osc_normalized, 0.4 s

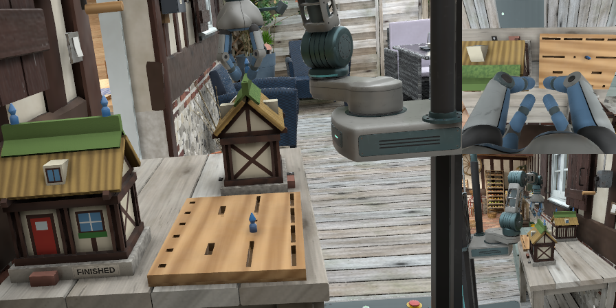R 388 165 322, 0 -1 -100, 73 69 -1, 28, tips 0 -23 157, 23 0 158, 0 24 158, -23 0 157. Base. Camera 337 1417 460, 8 -96 -25, -99 -5 -10

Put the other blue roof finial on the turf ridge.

[0.007, 0.522, -0.293, -0.001, -0.004, -0.016, 0.66, 0.000, 0.000, 0.000, 0.000, 0.000, 0.000, 0.000, 0.000, 0.000, 0.000, 0.000, 0.000, 0.000, 0.000, 0.000]
